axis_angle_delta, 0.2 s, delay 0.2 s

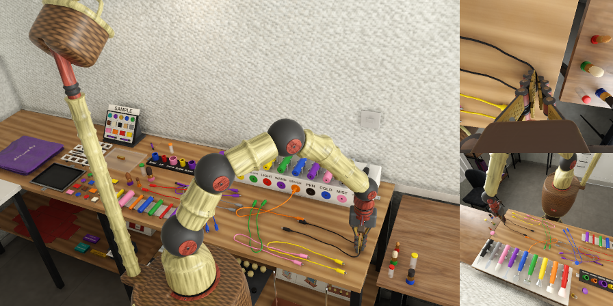R 509 -423 28, 0 1 -100, 21 -98 -1, 3. Base. Camera -702 -671 1319, 70 44 -57, 46 -88 -11

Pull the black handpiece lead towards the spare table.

position: -0.6 -2.3 -0.5; rotation: -1.00 0.00 -0.07 0.2; gripper: 0.0
base: 0.0 0.0 0.0
